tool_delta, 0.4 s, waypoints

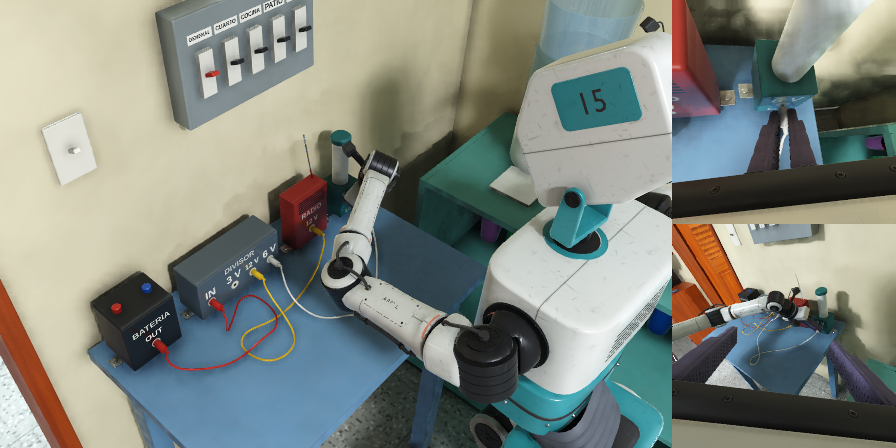R 464 717 1154, -92 39 -8, 9 39 92, 128. L 64 1061 1237, -16 83 54, 63 -34 70, 11. Base. Camera 1111, 1 68 74, 100 -1 0

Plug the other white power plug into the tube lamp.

R500501501500500500500 L512499506500503500489 B500500500
